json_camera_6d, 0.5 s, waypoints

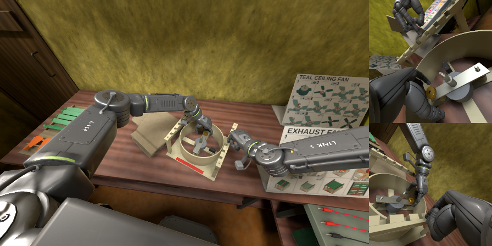R 192 82 551, -10 37 93, -24 -91 34, 0, tips 18 37 68, 14 42 105, 5 37 63, -9 34 55, -19 32 50. L 102 53 687, 2 63 78, -96 -21 19, 41, tips 13 -2 105, 12 -76 105, 5 -36 62, -8 -34 55, -18 -34 49. Base. Head 14 49. Camera 1415, 0 -66 -75
{"right": {"position": [0.192, 0.082, 0.551], "rotation": [-0.966, 0.190, -0.176, -0.240, -0.911, 0.335], "gripper": 0.000, "thumb": [0.018, 0.037, 0.068], "index": [0.014, 0.042, 0.105], "middle": [0.005, 0.037, 0.063], "ring": [-0.009, 0.034, 0.055], "little": [-0.019, 0.032, 0.050]}, "left": {"position": [0.102, 0.053, 0.687], "rotation": [-0.285, 0.750, -0.596, -0.958, -0.212, 0.192], "gripper": 0.041, "thumb": [0.013, -0.002, 0.105], "index": [0.012, -0.076, 0.105], "middle": [0.005, -0.036, 0.062], "ring": [-0.008, -0.034, 0.055], "little": [-0.018, -0.034, 0.049]}, "base": [0.000, 0.000, 0.000], "head": [0.247, 0.850]}

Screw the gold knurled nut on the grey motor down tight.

{"right": {"position": [0.192, 0.086, 0.558], "rotation": [-0.966, 0.189, -0.174, -0.240, -0.907, 0.347], "gripper": 0.000, "thumb": [0.018, 0.037, 0.068], "index": [0.013, 0.049, 0.106], "middle": [0.005, 0.037, 0.063], "ring": [-0.008, 0.034, 0.056], "little": [-0.019, 0.032, 0.051]}, "left": {"position": [0.088, 0.059, 0.682], "rotation": [0.114, 0.750, -0.652, -0.993, 0.085, -0.076], "gripper": 0.041, "thumb": [0.013, -0.002, 0.105], "index": [0.012, -0.077, 0.105], "middle": [0.005, -0.036, 0.062], "ring": [-0.009, -0.034, 0.055], "little": [-0.018, -0.033, 0.050]}, "base": [0.000, 0.000, 0.000], "head": [0.247, 0.850]}
